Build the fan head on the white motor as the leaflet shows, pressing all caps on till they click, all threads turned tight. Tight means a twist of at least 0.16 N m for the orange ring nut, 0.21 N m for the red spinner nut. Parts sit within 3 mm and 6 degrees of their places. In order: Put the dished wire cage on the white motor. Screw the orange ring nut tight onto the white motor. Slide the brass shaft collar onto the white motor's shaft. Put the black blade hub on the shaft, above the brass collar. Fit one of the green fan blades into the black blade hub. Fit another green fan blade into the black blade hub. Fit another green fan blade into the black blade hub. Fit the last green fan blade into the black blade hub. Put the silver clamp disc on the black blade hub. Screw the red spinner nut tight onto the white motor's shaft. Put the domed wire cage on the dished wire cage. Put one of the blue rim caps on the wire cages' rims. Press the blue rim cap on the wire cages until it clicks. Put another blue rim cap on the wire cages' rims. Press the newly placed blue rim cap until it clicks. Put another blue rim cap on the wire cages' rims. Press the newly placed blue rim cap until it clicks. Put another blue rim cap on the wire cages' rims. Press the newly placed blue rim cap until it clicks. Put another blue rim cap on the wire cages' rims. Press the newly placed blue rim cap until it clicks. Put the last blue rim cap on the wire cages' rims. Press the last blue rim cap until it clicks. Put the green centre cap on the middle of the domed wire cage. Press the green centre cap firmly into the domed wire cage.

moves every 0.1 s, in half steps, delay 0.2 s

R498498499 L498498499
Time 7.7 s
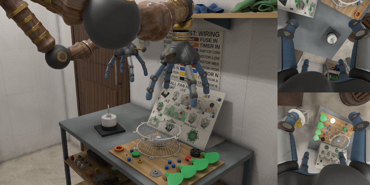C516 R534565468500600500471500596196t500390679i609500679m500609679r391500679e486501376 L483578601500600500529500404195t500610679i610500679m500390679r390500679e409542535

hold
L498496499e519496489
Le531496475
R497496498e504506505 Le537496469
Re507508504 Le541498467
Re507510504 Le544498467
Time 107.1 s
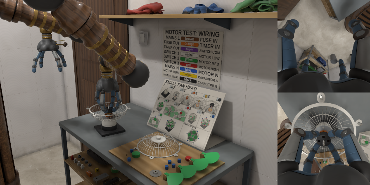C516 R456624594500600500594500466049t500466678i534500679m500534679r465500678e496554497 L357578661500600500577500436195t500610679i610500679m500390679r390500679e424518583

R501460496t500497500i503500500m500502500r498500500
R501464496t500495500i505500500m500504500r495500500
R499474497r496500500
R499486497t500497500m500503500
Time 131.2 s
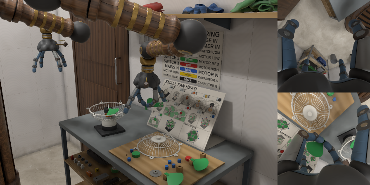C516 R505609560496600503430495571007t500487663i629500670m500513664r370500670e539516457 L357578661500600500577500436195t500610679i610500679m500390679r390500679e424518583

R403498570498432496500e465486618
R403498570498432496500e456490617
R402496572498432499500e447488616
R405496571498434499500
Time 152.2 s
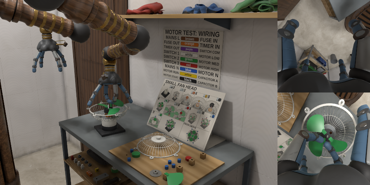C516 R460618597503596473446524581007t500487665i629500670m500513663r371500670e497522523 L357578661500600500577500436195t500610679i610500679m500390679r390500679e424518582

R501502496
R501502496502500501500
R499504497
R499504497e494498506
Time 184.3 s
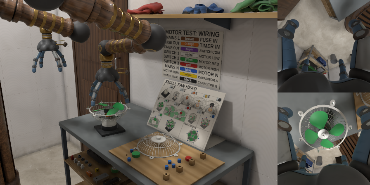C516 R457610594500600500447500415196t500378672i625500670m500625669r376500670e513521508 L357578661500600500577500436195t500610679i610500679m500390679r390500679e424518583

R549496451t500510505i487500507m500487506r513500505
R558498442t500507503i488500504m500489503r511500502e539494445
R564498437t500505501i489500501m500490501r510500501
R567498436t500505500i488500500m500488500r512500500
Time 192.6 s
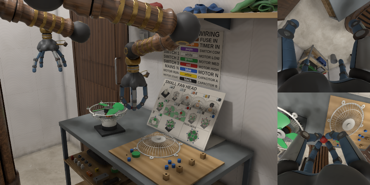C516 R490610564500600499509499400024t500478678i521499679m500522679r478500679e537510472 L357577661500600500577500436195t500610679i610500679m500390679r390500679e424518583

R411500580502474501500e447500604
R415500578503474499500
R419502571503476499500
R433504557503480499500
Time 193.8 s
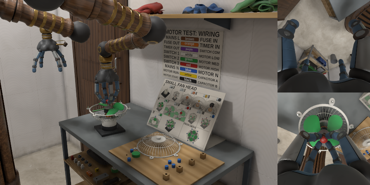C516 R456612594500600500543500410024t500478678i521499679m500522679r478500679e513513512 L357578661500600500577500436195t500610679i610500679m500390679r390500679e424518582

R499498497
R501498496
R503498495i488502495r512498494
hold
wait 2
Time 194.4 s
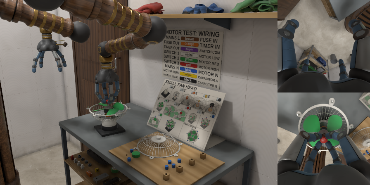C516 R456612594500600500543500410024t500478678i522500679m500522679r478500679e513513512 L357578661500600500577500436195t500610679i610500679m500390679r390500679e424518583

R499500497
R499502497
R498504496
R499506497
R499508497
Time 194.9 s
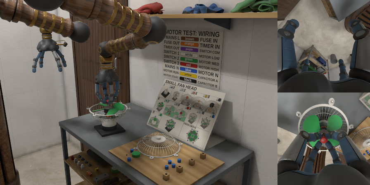C516 R456613594500600500543500410024t500478679i522500679m500522679r478500679e513514512 L357578661500600500577500436195t500610679i610500679m500390679r390500679e424518583

R499510497
R499508497i488500494m501489495r512499494
R499506497e496498507
R499504497e497498505
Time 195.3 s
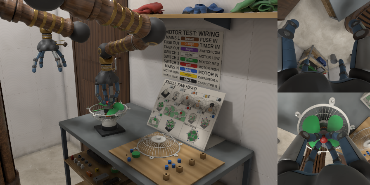C516 R456615594500600500543500410024t500478679i522500679m500522679r478500679e513515512 L357578661500600500577500436195t500610679i610500679m500390679r390500679e424518583

R499502497
hold
hold
R499500497500510500500t500509495i486500492m501486493r514499493
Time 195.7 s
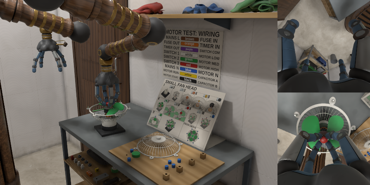C516 R456616594500600500543500410024t500479678i522500679m500522679r478500679e513515512 L357578661500600500577500436195t500610679i610500679m500390679r390500679e424518583

R499500497500522500500t500510495i485500492m501485493r515499493
R499500497500540500500i485501492
R499500497500558500500
R499500497502578501500m500485492r515498492e494522494
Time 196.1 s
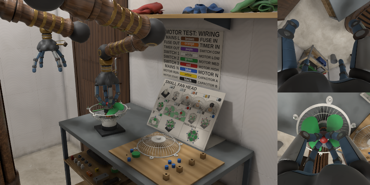C516 R456616594500600500532500405024t500479678i521499679m501522679r478501679e512515512 L357578661500600500577500436195t500610679i610500679m500390679r390500679e424518583

R499500497502592501500
R499500497500600500500
R499500497500600500500e490532493
R499500497500600500500
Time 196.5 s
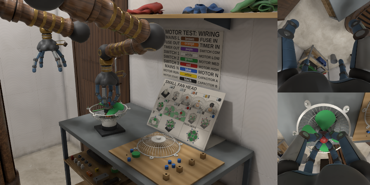C516 R456616594500600500472500404024t500479678i522499679m501522679r479501679e512520510 L357578661500600500577500436195t500610679i610500679m500390679r390500679e424518583

R499500497500600500500
R499500497501600498500e487534491
R499500497501600498500
R499500497500598500500e484534492
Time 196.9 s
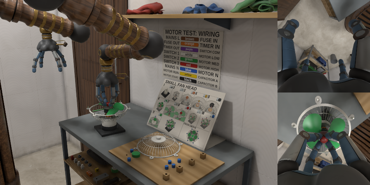C516 R456616594500600500413500450024t500479678i522499679m501522679r479501679e510527507 L357578661500600500577500436195t500610679i610500679m500390679r390500679e424518583

R499500497500598500500
R499500497500600500500i485503492m499486493r514497493e482534491
R499500497502600501500
R499500497500598500500
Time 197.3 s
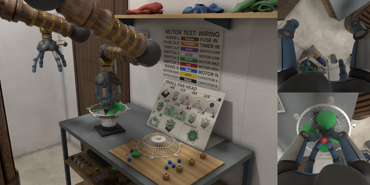C516 R456616594500600500403500523024t500478678i522499679m501522679r479500679e508535504 L357578661500600500577500436195t500610679i610500679m500390679r390500679e424518583

R499500497500600500500e476536493
R498500499501602498500
R498500499501604498500
R499500497500604500500e471538493
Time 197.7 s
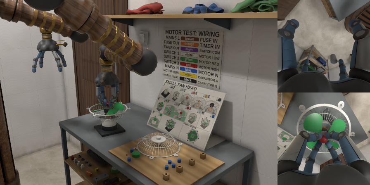C516 R456616594500600500446500584024t500478679i521500679m500522679r478500679e503543501 L357578661500600500577500436195t500610679i610500679m500390679r390500679e424518582

R499500497500602500500
R499500497501602498500
R499500497503604499500e464534493
R499500497502604501500
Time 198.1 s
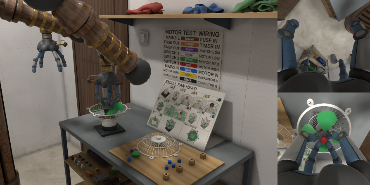C516 R456616594500600500521500598024t500478679i521500679m499522679r478500679e497552499 L357578661500600500577500436195t500610679i610500679m500390679r390500679e424518583

R499500497500604500500i485501493m502486493r515499492
R498500499501606498500e462530499
R499500497501608498500
R499500497501610498500
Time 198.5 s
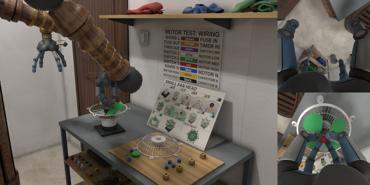C516 R456616594500600500585500553024t500479678i521500679m500522679r478500679e489560496 L357578661500600500577500436195t500610679i610500679m500390679r390500679e424518583

R499500497501608498500e462522499
R499500497501602498500
R499500497503584499500
R499500497500556500500
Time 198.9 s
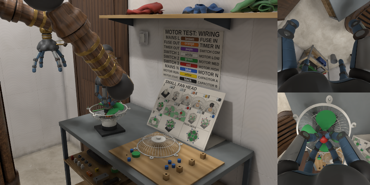C516 R456616594500600500596500474024t500479678i521499679m500522679r478500679e480566495 L357578661500600500577500436195t500610679i610500679m500390679r390500679e424518583

R498500499500528500500
R499500497501510498500
R499500497
hold
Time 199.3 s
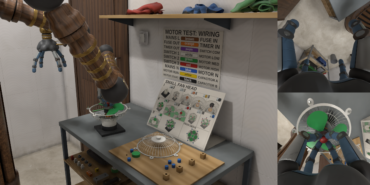C516 R456616594500600500580500440024t500479678i521499679m501522679r478500679e475569494 L357578661500600500577500436195t500610679i610500679m500390679r390500679e424518582

Ri485503492m500486493r515497493
Rt500506497i491502496m500492496r508498496
R501500498500494500500t500501500i499500500m500499500r501500500
R499500497500488500500t500499500i501500500m500501500r499500500
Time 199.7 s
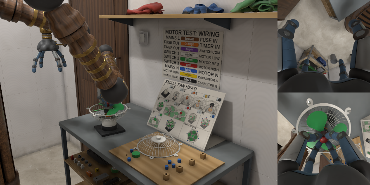C516 R456616594501600500580500440024t500479678i522499679m500522679r478500679e475570494 L357578661500600500577500436195t500610679i610500679m500390679r390500679e424518582

R499500497500482500500t500498500i502500500m501501500r499500500e514490504
R499502497500470500500t500498499i502500499m501502499r498500499
R501500498500452500500t500497499i502500499m501502499r497500499
R501498498500430500500t500496500i504500500m501504500r496500500
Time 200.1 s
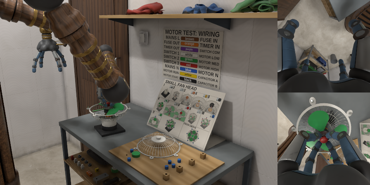C516 R456616594501600500586499449028t500476679i524500680m500524679r477500679e476569494 L357578661500600500577500436195t500610679i610500679m500390679r390500679e424518582

R501496498500410500500t500497500m500503500e538474508
R499496497499396502500i503500500
R501496498499392502500e545466511
R501498496499392502500
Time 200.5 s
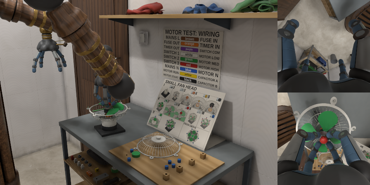C516 R456617594501600500600499504035t500473678i527500679m501527679r473500679e481566495 L357578661500600500577500436195t500610679i610500679m500390679r390500679e424518582

R502498497499394502500t500500501e541464511
R499498497499396502500
R501498498499398502500e537460513
R499498497501398503500
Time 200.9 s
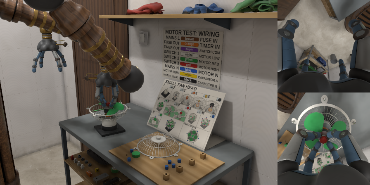C516 R456617594501600500565500576036t500473679i528500679m501528679r473500679e490559497 L357578661500600500577500436195t500610679i610500679m500390679r390500679e424518583

R501496496500398500500e534458513
R501498496500396500500
R501498498499396502500
R499498497499396502500e527456518
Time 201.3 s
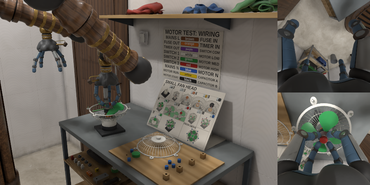C516 R456617594501600500492500600036t500473679i528500679m501528679r473500679e498551499 L357578661500600500577500436195t500610679i610500679m500390679r390500679e424518583

R499496497500398500500
R501496498500398500500
R499498497499398502500e519460518
R499498497499400502500
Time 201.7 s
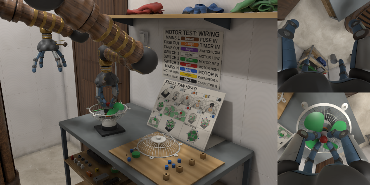C516 R456617594501600500424500565036t500473679i528500679m501528679r473500679e504542502 L357578661500600500577500436195t500610679i610500679m500390679r390500679e424518583

R502498497500402500500
R501498496500402500500e512462515
R499498497500402500500
R501496498500402500500
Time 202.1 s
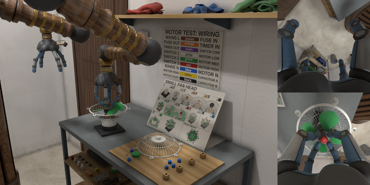C516 R456617594500600500400500494036t500473679i528500679m501528679r473500679e508534505 L357578661500600500577500436195t500610679i610500679m500390679r390500679e424518583

R499498497500402500500
R499498497500400500500e507466514
R499498497500402500500
R499496497499402502500
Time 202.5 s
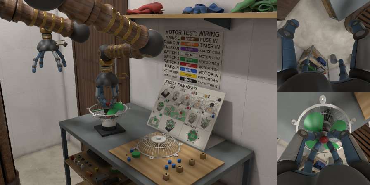C516 R456617594501600500432501427036t500473679i528500679m501528679r473500679e510526508 L357578661500600500577500436195t500610679i610500679m500390679r390500679e424518582

R501498496499410502500e504474512
R502498497500438500500
R499498497500466500500
R499496497502486501500
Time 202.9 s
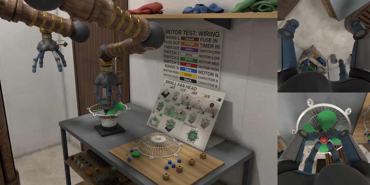C516 R456617594501600500494500400036t500473679i528500679m501528679r473500679e512519510 L357578661500600500577500436195t500610679i610500679m500390679r390500679e424518582

hold
hold
Rt500501500i499500500r501500500
R499500497500504500500t500506500i495500500m499495500r505500500
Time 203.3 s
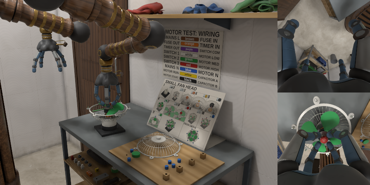C516 R456616594500600500504500400036t500473679i528500679m501528679r473500679e512518511 L357578661500600500577500436195t500610679i610500679m500390679r390500679e424518583

R499500497500508500500
R499498497500514500500t500506500i495500500r505500500
R502498497500522500500t500506500i494500500m500495500r505500500
R502498497500540500500t500501500i499500500m500499500r505500500
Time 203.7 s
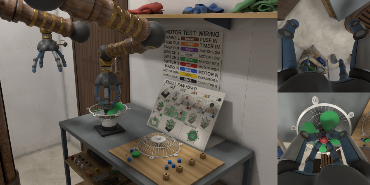C516 R456617594500600500500500400028t500477679i525500679m500525679r477500679e512518511 L357578661500600500577500436195t500610679i610500679m500390679r390500679e424518583

R501498496500558500500t500503498i496501498m500496498r503500498e494514498
R501500496500578500500t500507496i491501495m500491495r509500495
R501500496500592500500t500512494i485501492m500486493r513500492
R501498496500598500500t500512494i484500492m500484492r515500492e491530492
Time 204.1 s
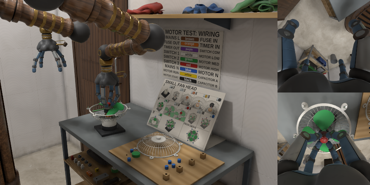C516 R456616594500600500465500406026t500478680i524499680m500524679r478500680e512521510 L357578661500600500577500436195t500610679i610500679m500390679r390500679e424518583

R499498497500598500500
R498498496500598500500
R498498496501598498500m499485492e487534491
R498498496500600500500
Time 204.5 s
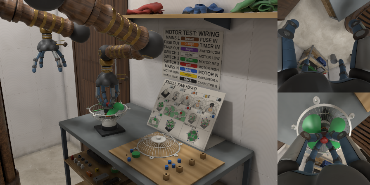C516 R456617594500600500411500455024t500479679i522500679m501523679r479500679e510527507 L357578661500600500577500436195t500610679i610500679m500390679r390500679e424518583

R498498496500600500500
R498498496500598500500e481532492
R498498496500598500500
R497498498500598500500
